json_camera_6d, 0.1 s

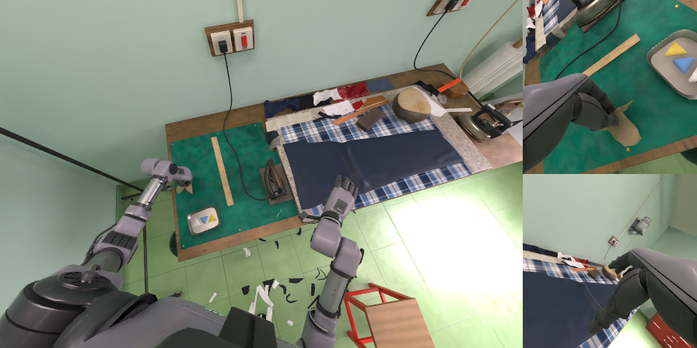R 271 67 658, 28 -13 95, 46 -85 -26, 96, tips 15 -12 123, 26 105 124, 5 106 125, -16 106 122, -40 102 103. L -401 55 913, -32 46 83, -87 21 -45, 0, tips 15 -37 126, 21 -53 126, 5 -51 127, -11 -47 122, -28 -49 109. Base. Camera 963, 0 -36 -93
{"right": {"position": [0.271, 0.067, 0.658], "rotation": [-0.841, -0.512, 0.176, 0.463, -0.849, -0.256], "gripper": 0.096, "thumb": [0.015, -0.012, 0.123], "index": [0.026, 0.105, 0.124], "middle": [0.005, 0.106, 0.125], "ring": [-0.016, 0.106, 0.122], "little": [-0.040, 0.102, 0.103]}, "left": {"position": [-0.401, 0.055, 0.913], "rotation": [0.379, 0.862, -0.336, -0.869, 0.206, -0.451], "gripper": 0.000, "thumb": [0.015, -0.037, 0.126], "index": [0.021, -0.053, 0.126], "middle": [0.005, -0.051, 0.127], "ring": [-0.011, -0.047, 0.122], "little": [-0.028, -0.049, 0.109]}, "base": [0.000, 0.000, 0.000]}

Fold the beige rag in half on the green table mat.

{"right": {"position": [0.273, 0.066, 0.658], "rotation": [-0.841, -0.511, 0.178, 0.461, -0.849, -0.257], "gripper": 0.096, "thumb": [0.015, -0.012, 0.123], "index": [0.026, 0.105, 0.124], "middle": [0.005, 0.106, 0.125], "ring": [-0.016, 0.106, 0.122], "little": [-0.040, 0.102, 0.103]}, "left": {"position": [-0.374, 0.055, 0.940], "rotation": [0.379, 0.863, -0.335, -0.815, 0.139, -0.563], "gripper": 0.000, "thumb": [0.016, -0.047, 0.123], "index": [0.021, -0.048, 0.124], "middle": [0.005, -0.047, 0.125], "ring": [-0.010, -0.047, 0.122], "little": [-0.028, -0.049, 0.109]}, "base": [0.000, 0.000, 0.000]}
